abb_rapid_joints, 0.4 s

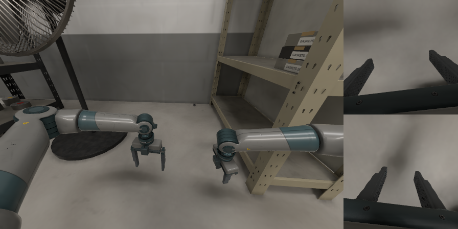R joints 96 34 -108 118 -105 82 -21, 562 -173 230, 19 -15 -97, -94 -30 -14, 62. L joints 94 41 -102 114 89 -80 72, 547 189 241, 0 0 -100, -1 -100 0, 128. Torso joints 27. Base. Head 9 29. Camera 143 14 779, 87 13 -48, 15 -99 0
T_ROB_R: MoveAbsJ [96.2,34.1,-107.9,118.1,-104.7,82.3,-20.8], vmax, fine, tool0;
T_ROB_R: g_MoveTo 62.4;
T_ROB_L: MoveAbsJ [93.9,40.9,-101.8,113.7,88.8,-80.3,72.4], vmax, fine, tool0;
T_ROB_L: g_MoveTo 127.7;
Set_torso [27.2];
Set_base [0.0,0.0,0.0];
Set_head [8.6,28.7];

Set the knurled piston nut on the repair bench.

T_ROB_R: MoveAbsJ [96.1,32.2,-113.8,121.6,-117.1,81.5,-29.3], vmax, fine, tool0;
T_ROB_L: MoveAbsJ [93.8,40.9,-101.9,113.7,88.6,-80.2,72.4], vmax, fine, tool0;
Set_torso [29.0];
Set_base [0.1,0.0,0.0];
Set_head [8.7,28.7];
